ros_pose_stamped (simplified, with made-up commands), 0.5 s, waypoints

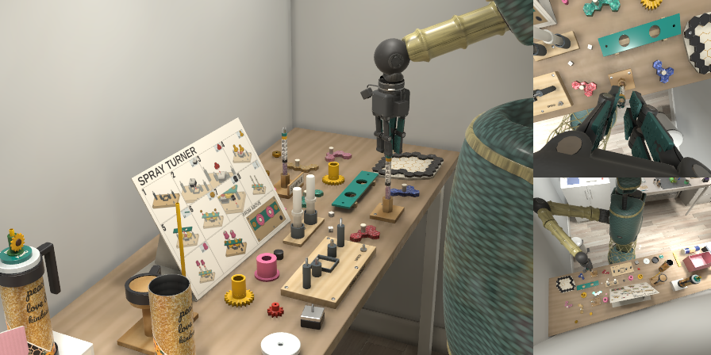R 635 -188 197, 0 -1 -100, -4 -100 1, 19. Base. Camera -673 1050 926, 76 -50 -41, -56 -83 -3
pose: {position: {x: 0.6352, y: -0.1878, z: 0.1967}, orientation: {x: 1.000, y: -0.022, z: -0.001, w: 0.006}}
gripper: {position: 0.0190}
base: {forward: 0.0000, left: 0.0000, turn_left: 0.000}

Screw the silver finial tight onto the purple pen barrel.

pose: {position: {x: 0.6350, y: -0.1873, z: 0.1964}, orientation: {x: 1.000, y: -0.023, z: -0.002, w: 0.005}}
gripper: {position: 0.0000}
base: {forward: 0.0001, left: 0.0000, turn_left: 0.000}
